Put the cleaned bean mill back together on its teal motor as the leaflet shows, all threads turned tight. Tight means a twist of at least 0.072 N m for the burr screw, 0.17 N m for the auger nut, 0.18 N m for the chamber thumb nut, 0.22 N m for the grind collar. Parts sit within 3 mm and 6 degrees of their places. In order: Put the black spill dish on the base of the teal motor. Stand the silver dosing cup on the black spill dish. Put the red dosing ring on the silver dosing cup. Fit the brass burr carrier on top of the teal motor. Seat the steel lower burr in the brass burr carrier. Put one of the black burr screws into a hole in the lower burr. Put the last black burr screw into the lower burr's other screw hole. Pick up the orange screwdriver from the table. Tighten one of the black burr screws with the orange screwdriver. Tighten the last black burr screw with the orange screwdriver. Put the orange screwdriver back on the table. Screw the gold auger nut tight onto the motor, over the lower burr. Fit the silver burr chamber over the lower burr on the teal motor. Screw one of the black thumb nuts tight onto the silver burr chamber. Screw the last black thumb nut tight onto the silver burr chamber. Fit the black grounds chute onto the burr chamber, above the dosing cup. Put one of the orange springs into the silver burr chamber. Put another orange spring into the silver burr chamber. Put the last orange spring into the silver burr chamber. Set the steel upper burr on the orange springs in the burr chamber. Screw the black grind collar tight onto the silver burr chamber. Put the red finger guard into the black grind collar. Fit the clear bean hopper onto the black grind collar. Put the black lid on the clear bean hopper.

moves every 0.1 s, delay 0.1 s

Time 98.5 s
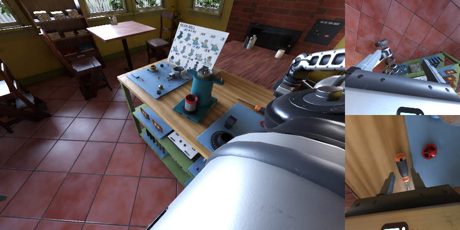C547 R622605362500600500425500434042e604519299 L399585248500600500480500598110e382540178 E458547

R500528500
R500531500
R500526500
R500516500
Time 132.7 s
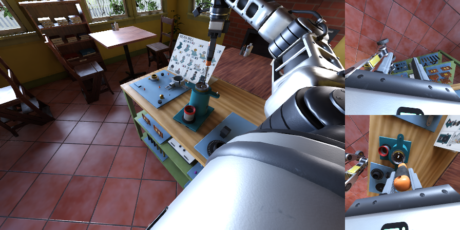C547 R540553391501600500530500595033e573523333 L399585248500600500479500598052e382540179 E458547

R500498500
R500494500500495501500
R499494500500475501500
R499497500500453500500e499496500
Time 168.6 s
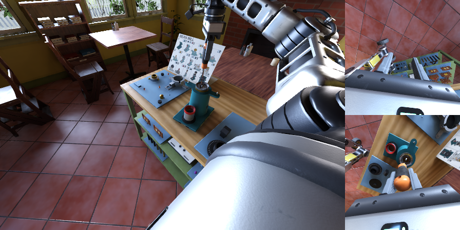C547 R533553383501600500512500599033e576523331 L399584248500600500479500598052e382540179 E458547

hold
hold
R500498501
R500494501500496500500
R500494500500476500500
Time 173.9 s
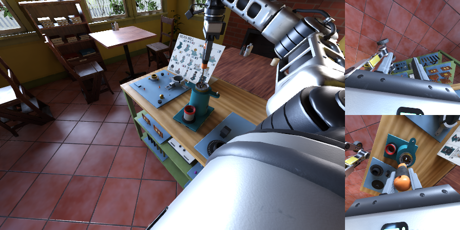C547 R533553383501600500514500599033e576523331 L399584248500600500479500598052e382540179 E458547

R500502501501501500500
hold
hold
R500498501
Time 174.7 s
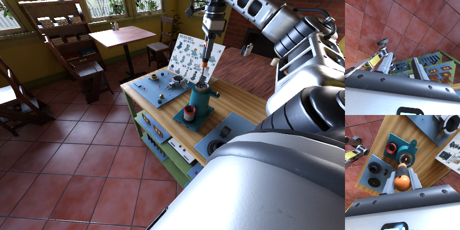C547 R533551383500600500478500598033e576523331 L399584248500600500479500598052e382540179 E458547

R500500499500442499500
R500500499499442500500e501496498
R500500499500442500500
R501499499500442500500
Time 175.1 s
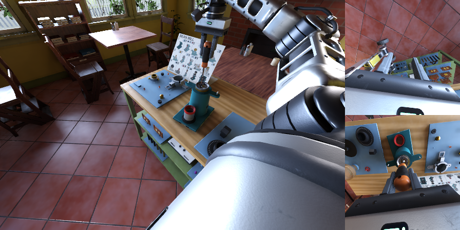C547 R533551383500600500407500536033e576521330 L399584248500600500479500598052e382539179 E458547

R501500500500441500500
R500500500500441500500
R501500499500442500500
R501500499500442500500
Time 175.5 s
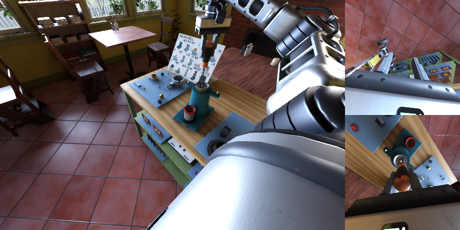C547 R534551383500600500413500450033e576522330 L399584248500600500479500598052e382539179 E458547

R501500500500442500500
R501500501500442500500
R501500501500442500500
R500500500500441500500
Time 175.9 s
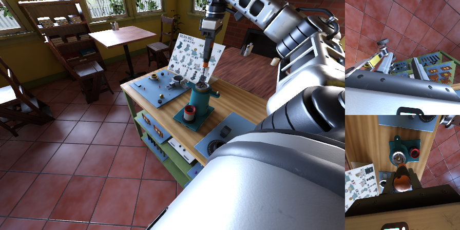C547 R534551383500600500472500404033e576522330 L399584248500600500479500598052e382539179 E458547

R500500500500441500500e500497500
R500500501500442500500
R500500501500442500500
R500500501500442499500
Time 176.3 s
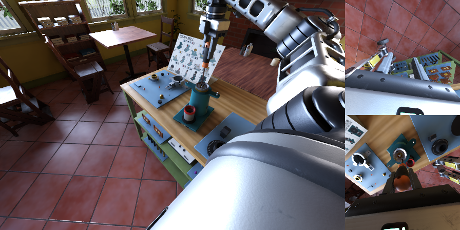C547 R534552383500600500557500418033e576522330 L399584248500600500479500598052e382540179 E458547

R500500501500442499500
R500500501500442500500
R500500500500445500500
R500503500500466500500
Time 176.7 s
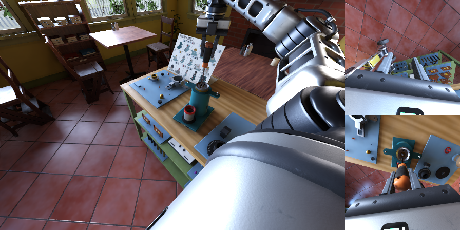C547 R534552383500600500600500495033e576523331 L399584248500600500479500598052e382540179 E458547

R500506500500492500500
R500505500500523500500
R500505500500547500500
R500505500500557500500e502498498
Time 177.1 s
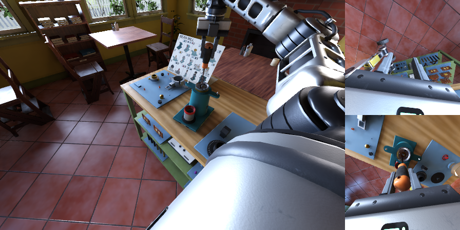C547 R534553383500600500594500465033e576523331 L399584248500600500479500598052e382540179 E458547

R500504500500559500500
R501504501500559500500
R500505500500559501500
R500505500500560500500
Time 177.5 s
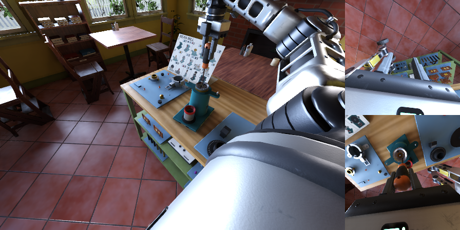C547 R534553383500600500534500406033e577523330 L399584248500600500479500598052e382540179 E458547

R500504501500560500500
R500504501501560500500
R500504501501560500500
R500504501501560500500
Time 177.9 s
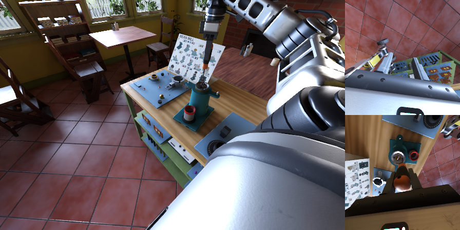C547 R534553383499600500439499421033e577523331 L399584248500600500479500598052e382540179 E458547

R499504502501560499500e501497498
R499504502501559499500
R500504502501559499500
R501504502501560499500
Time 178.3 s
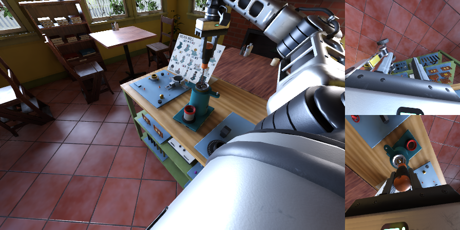C547 R533553383499600500401499485033e577522330 L399584248500600500479500598052e382540179 E458547

R501504502500560499500
R501504502500560499500
R501504502500560499500
R501504502500560499500
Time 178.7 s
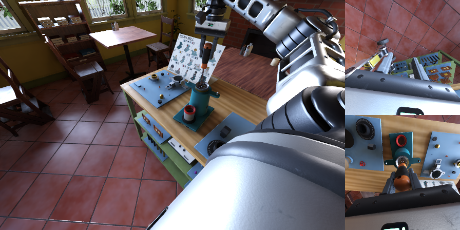C547 R533553383499600500426499567033e576523331 L399584248500600500479500598052e382540179 E458547

R501504502500560499500
R501504502500559499500
R501504502500555499500
R501504501500535499500
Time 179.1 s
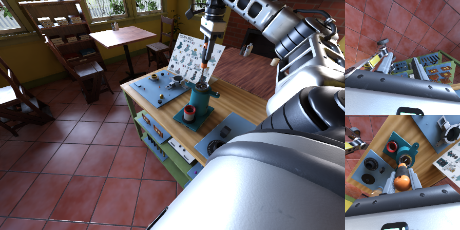C547 R533553383499600500502500600033e576523331 L399584248500600500479500598052e382540179 E458547

R501504501500514499500
hold
hold
R501499501e501495498
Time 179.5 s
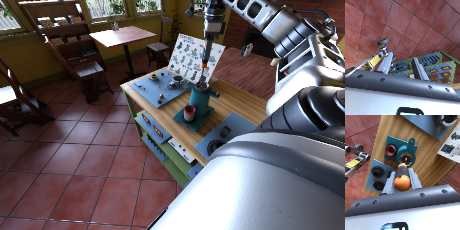C547 R533553384500600500514500599033e576523331 L399584248500600500479500598052e382540179 E458547

R501495501500497499500e499494500
R501495500500476500500
R500497499500454500500
R500499499500444500500
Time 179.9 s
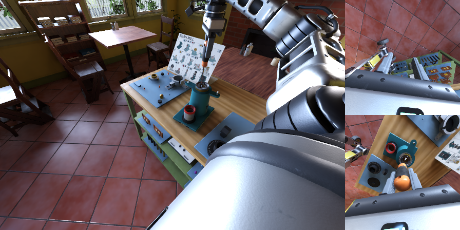C547 R533551383500600500468500595033e576521331 L399584248500600500479500598052e382539179 E458547

R499500499500442500500
R500500499500442500500
R500500499500442500500
R501500499500442500500
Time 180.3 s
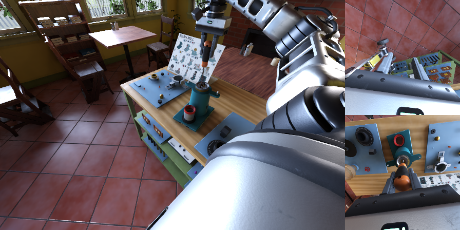C547 R533551383500600500411500546033e576522331 L399584248500600500479500598052e382539179 E458547

R501500499500441500500
R501500499500441500500
R501500500500442500500e502497498
R501500500500442500500
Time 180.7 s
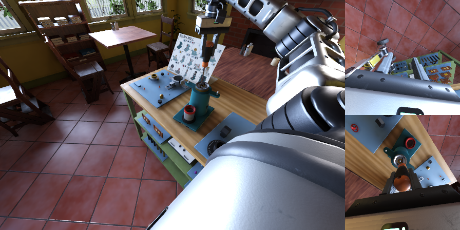C547 R534551383500600500413500450033e576522330 L399584248500600500479500598052e382540179 E458547

R500499500500442500500
R500500500501442500500
R501500500500442500500
R501500500500442500500
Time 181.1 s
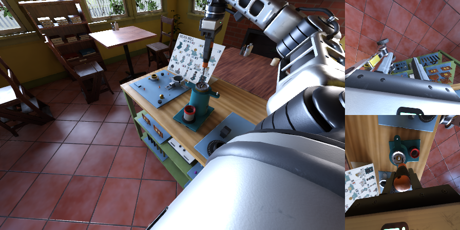C547 R534552383500600500483500401033e576522330 L399584248500600500479500598052e382540179 E458547

R500500501500441500500
R500500501500441500500
R500500501500442500500
R500500501500442500500
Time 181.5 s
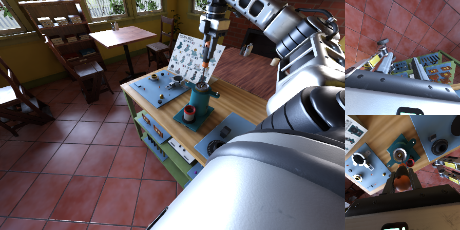C547 R534552383500600500557500418033e576523330 L399584248500600500479500598052e382540179 E458547

R500500501500442499500e499498500
R500500501500442499500
R499500500500445500500
R500503500500466500500
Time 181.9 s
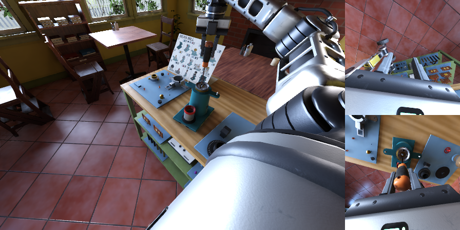C547 R534552383500600500599500489033e576522331 L399584248500600500479500598052e382540179 E458547

R500506500500492500500
R500504500500523500500
R500502500500547500500
R501503500500557500500
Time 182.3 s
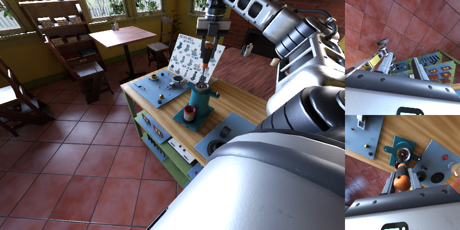C547 R534553383500600500594500465033e576523331 L399584248500600500479500598052e382540179 E458547

R501503500500559501500
R500503499500560501500e503497497
R500503500500560500500
R499502500500560500500
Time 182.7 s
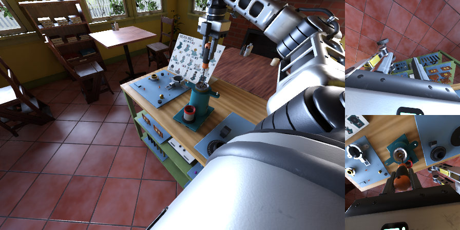C547 R534552383500600500521500402033e577522330 L399584248500600500479500598052e382540179 E458547

R499503500500556500500
R500503500501535500500
R500502501501513500500
hold
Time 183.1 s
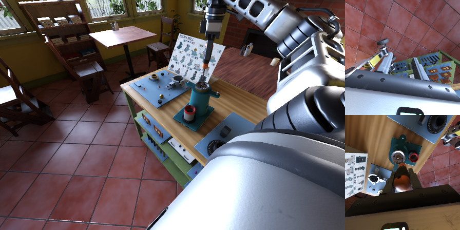C547 R534552383500600500480500402033e577522330 L399584248500600500479500598052e382539179 E458547

R500503501500501500500
R500502501500505500500
R500502501501524500500
R500502501501541500500
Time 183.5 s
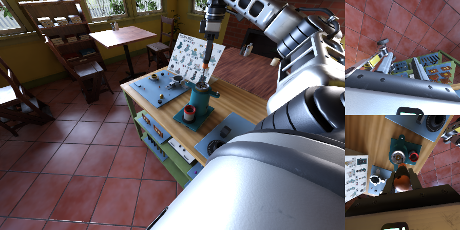C547 R534552383500600500457500410033e577522330 L399584248500600500479500598052e382540179 E458547

R500502501500531500500
R500502501500512500500
hold
hold
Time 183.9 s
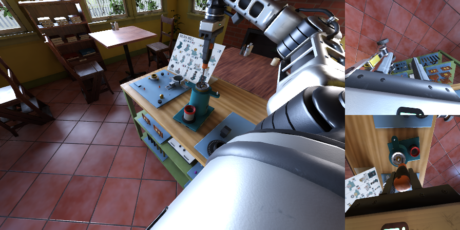C547 R534553383500600500441500419033e577522330 L399584248500600500479500598052e382539179 E458547

R500500499500523499500
R500500499500543500500
R500500500500532500500
hold
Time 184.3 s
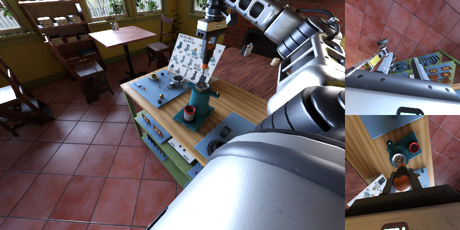C547 R534553383500600501413500450033e577523330 L399584248500600500479500598052e382539179 E458547

hold
hold
R500500500500523500500
R499501500500543500500
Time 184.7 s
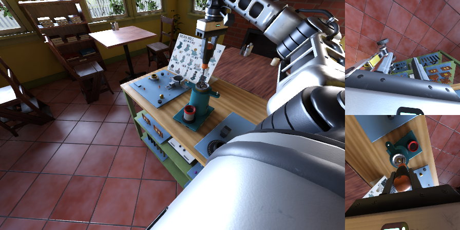C547 R534553383500600501407500463033e577523330 L399584248500600500479500598052e382539179 E458547

R499501500500531499500
hold
R500501500500501500500
hold
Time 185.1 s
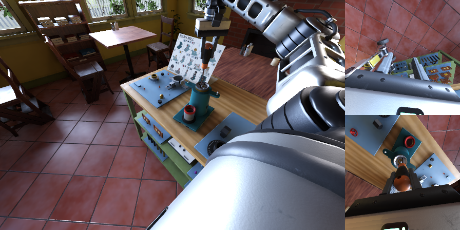C547 R533553383501600501401501489033e576523330 L399584248500600500479500598052e382539179 E458547

R501501500500504500500
R500501501499523500500
R500501501500540500500
R500501500500530500500e501497499
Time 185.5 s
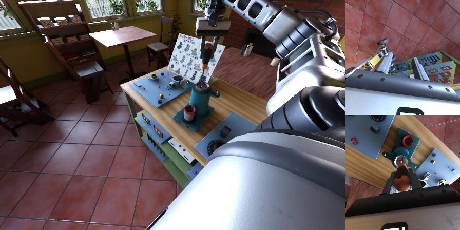C547 R533553383500600500404500527033e576523331 L399584248500600500479500598052e382540179 E458547

R500501500500512500500
hold
hold
R500501501500522500500
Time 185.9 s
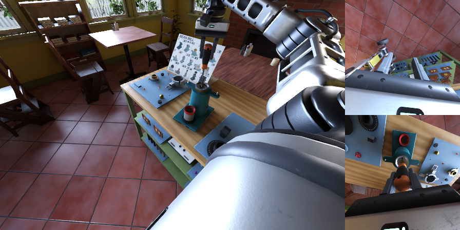C547 R533553383500600500407500536033e576523330 L399585248500600500479500598052e382540179 E458547

R500501501500542500500
R500502501500531500500
R500502500500511500500
hold
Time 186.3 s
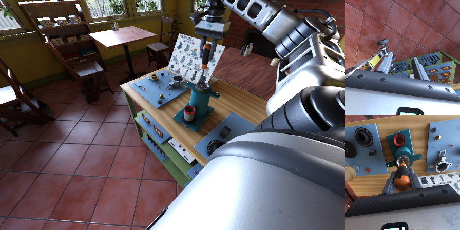C547 R533553383501600500426500567033e576523331 L399585248500600500479500598052e382540179 E458547

hold
R500502501500523500500
R500502501500543500500
R500501501500531500500
